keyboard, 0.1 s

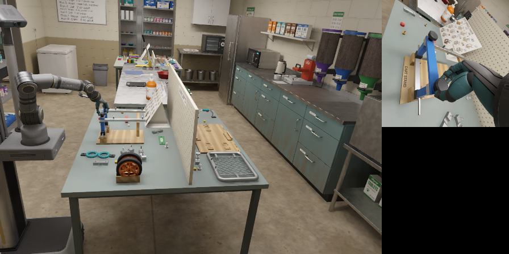R -510 621 1616, 0 100 -1, 54 1 84, 28, tips 12 17 104, 19 58 106, 3 58 105. Base. Camera 831, 3 38 92, 100 -8 0

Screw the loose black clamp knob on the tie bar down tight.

> f1 e12 x15
